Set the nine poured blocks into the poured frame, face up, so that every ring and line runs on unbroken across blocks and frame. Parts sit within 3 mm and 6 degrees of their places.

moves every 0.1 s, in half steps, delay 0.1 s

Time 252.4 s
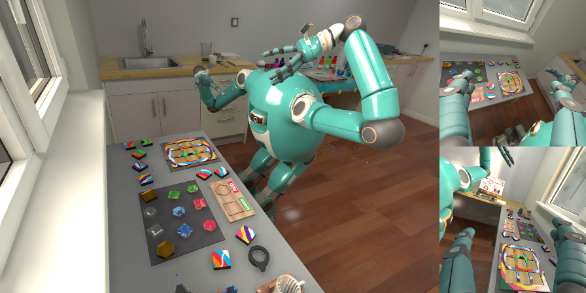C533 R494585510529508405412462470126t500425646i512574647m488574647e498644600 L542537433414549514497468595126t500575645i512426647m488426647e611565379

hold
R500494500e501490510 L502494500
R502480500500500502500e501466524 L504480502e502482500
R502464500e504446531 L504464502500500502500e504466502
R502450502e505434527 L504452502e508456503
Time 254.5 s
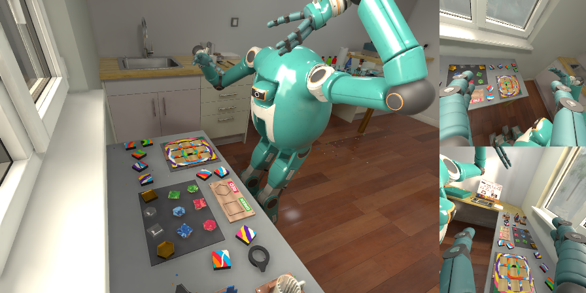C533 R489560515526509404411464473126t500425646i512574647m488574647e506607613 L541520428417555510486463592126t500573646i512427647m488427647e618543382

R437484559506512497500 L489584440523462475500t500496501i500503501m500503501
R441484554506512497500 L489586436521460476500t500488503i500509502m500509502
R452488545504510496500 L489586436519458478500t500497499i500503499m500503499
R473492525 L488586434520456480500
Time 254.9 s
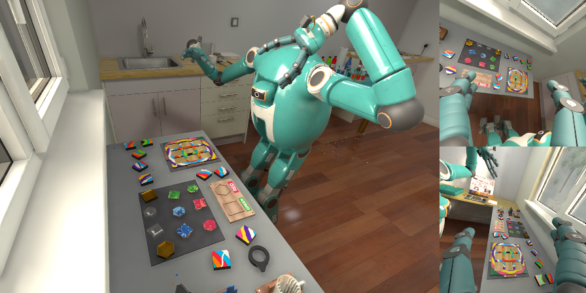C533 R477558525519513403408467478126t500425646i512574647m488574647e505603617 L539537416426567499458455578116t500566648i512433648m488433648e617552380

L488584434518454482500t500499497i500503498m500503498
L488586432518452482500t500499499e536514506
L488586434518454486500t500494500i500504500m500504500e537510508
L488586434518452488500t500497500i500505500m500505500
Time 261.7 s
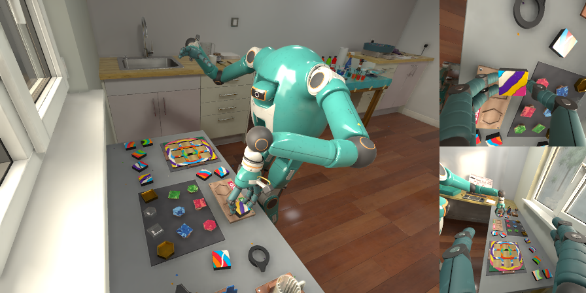C533 R475557527518513402408468479126t500425646i512574647m488574647e505601618 L522632373486598485422480442042t500530645i512471646m488471646e603584383

L468498599473540523500
L468500603478544520500
L465500607480548514500
L461500606485550504500
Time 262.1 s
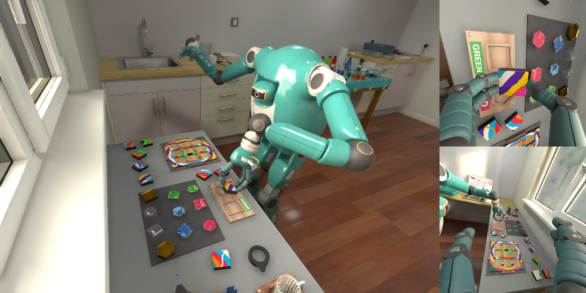C533 R475557527518513402408468479126t500425646i512574647m488574647e505601618 L513631398462589475412457480042t500530645i512471646m488471646e604590385

L461500606488552497500
L461500606491554495500
L464500604491552495500
L463500606489552495500
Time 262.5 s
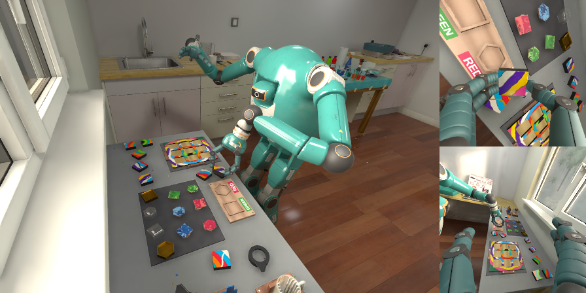C533 R475557527518513402408468479126t500425646i512574647m488574647e505601618 L505631419456588483410459515042t500530645i512471646m488471646e593593387

L461500606489552495500
L461500606491552495500
L461498606493552491500
L462498602494548481500
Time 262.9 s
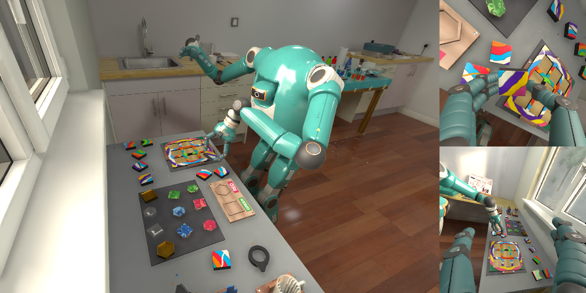C533 R475557527518513402408468479126t500425646i512574647m488574647e505601618 L497631443456589493422465552042t500530645i512471646m488471646e575596394

L460498598493546471500
L460498598496542465500
L461500596496538463500
L463504596494536463500
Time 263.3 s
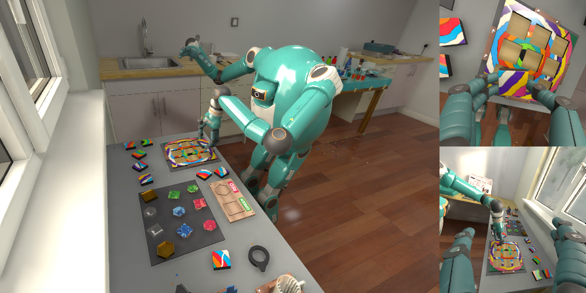C533 R475557527518513402408468479126t500425646i512574647m488574647e505601618 L487631468480598501441487579042t500530645i512471646m488471646e546590411

L463510594496534465500e415478607
L468526581497530475500
L477542558498522486500
L488530531498512496500
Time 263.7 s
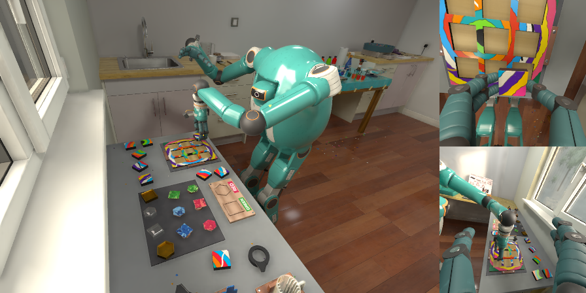C533 R474557527518513402408468479126t500425646i512574647m488574647e505601618 L481636484499600500457499590042t500530645i512471646m488471646e534587428

hold
hold
hold
hold
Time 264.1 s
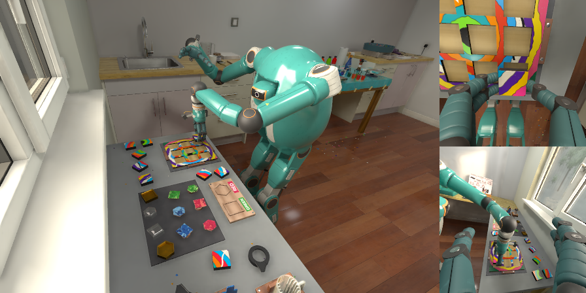C533 R475557527518513402408468479126t500425646i512574647m488574647e505601618 L480638486500600500460500592042t500530645i512471646m488471646e532587433

L496504502
L492506501500498500500
L492506501
L494508501
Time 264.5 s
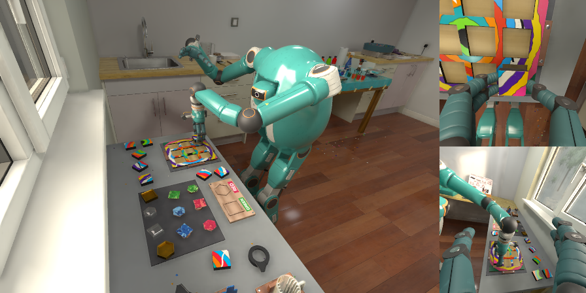C533 R475557527518513402408468479126t500425646i512574647m488574647e505601618 L479639486500600500460500591042t500530645i512471646m488471646e532588433

L498512502
L498512502
L498510500
L500508500
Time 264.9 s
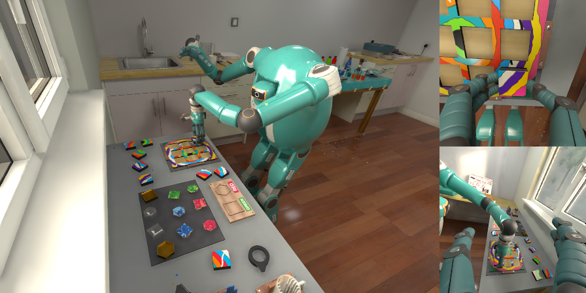C533 R475557527518513402408468479126t500425646i512574647m488574647e505601618 L479641487500600500460500591042t500530645i512471646m488471646e532588434

L500508500
L500508500
hold
hold
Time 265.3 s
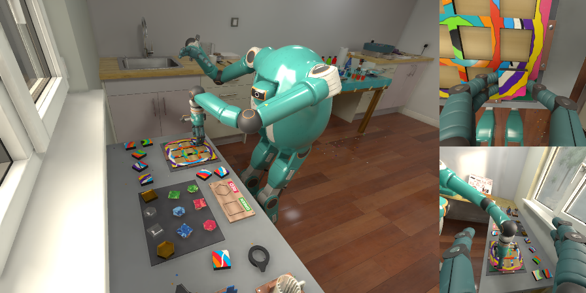C533 R475557527518513402408468479126t500425646i512574647m488574647e505601618 L479643487500600500460500591042t500530645i512471646m488471646e532589435

hold
Lt500495499i500504499m500504499
Lt500499500i500501500m500501500
Lt500502500i500498500m500498500
Lt500503500i500497500m500497500
Lt500503500i500496500m500496500
hold
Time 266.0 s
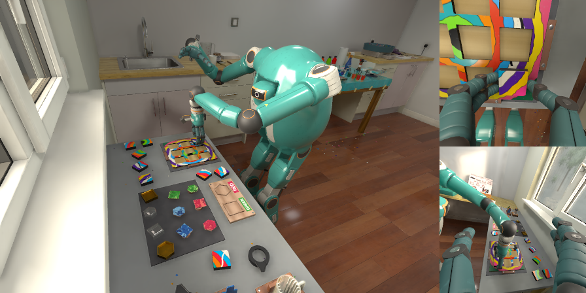C533 R475557527518513402408468479126t500425646i512574647m488574647e505601618 L479643487500600500460500591046t500532645i512469646m488469646e532589435

Lt500502500
hold
L502486498502502500500t500503500i500498500m500497500
L505460493502508504500
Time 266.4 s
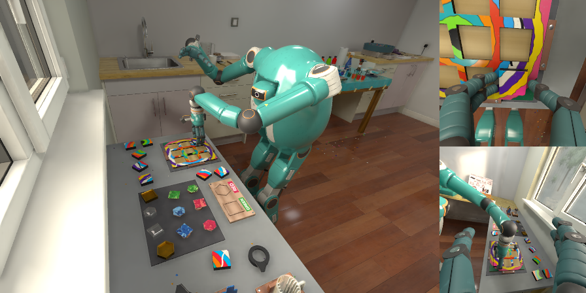C533 R475557527518513402408468479126t500425646i512574647m488574647e505601618 L479643487500600500460500592051t500535645i512466646m488466646e532589435

L513448477500516516500
L525456457501522528500
L537472442500528538500
L542484434497536542500e576512398
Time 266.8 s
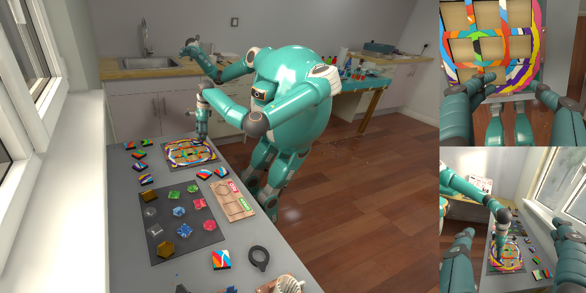C533 R475557527518513402408468479126t500425646i512574647m488574647e505601618 L483632478480598502476493597055t500537645i512465646m488464646e539587418

L547492429490542535500
L550496419480550520500
L550500413471554507500
L551500411470556500500
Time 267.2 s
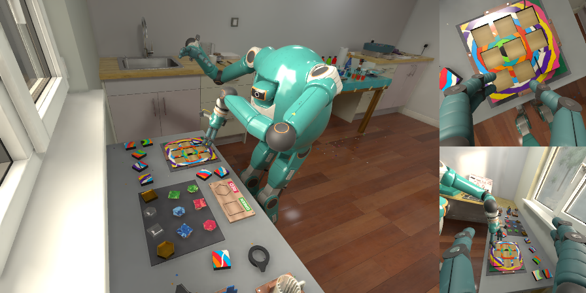C533 R475557527518513402408468479126t500425646i512574647m488574647e505601618 L492631463464593501509502600055t500537645i512465646m488464646e552586403

L548500413473554491500
L546500417476550477500
L541502422484546466500
L535506428493540459500
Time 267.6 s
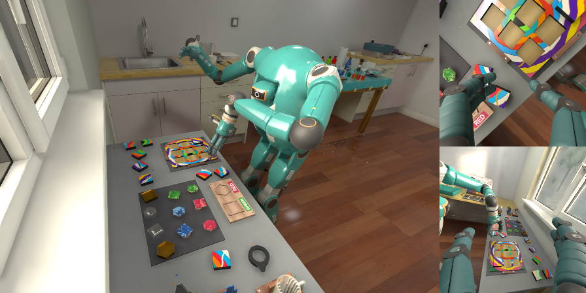C533 R475557527518513402408468479126t500425646i512574647m488574647e505601618 L504631442477597496552516584055t500537645i512465646m488464646e567572388

L528516437501534460500
L524530448504528468500
L518532464502520480500
L508516485501510492500
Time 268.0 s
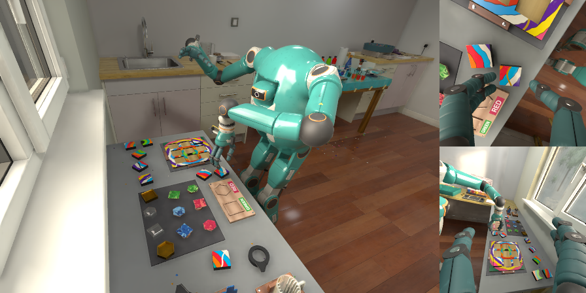C533 R475557527518513402408468479126t500425646i512574647m488574647e505601618 L510636431499600500569501572055t500537645i512465646m488464646e570570387

hold
L500500502
hold
hold
